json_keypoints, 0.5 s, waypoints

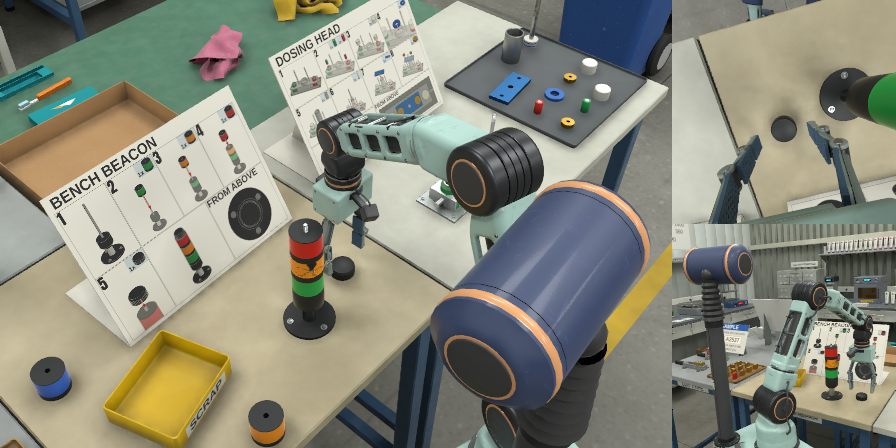R 515 18 56, 0 0 -100, -31 95 0, 80. Base. Camera -315 522 1100, 61 -36 -71, -51 -86 0
{"arm": {"points": [514.4, 17.4, 176.2, 530.0, -29.9, 56.2, 499.3, 65.0, 56.2]}, "base": [0.0, 0.0, 0.000]}

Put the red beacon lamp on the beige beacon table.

{"arm": {"points": [509.7, 23.4, 367.1, 525.3, -23.9, 247.1, 494.6, 71.0, 247.1]}, "base": [-0.1, -0.1, 0.000]}
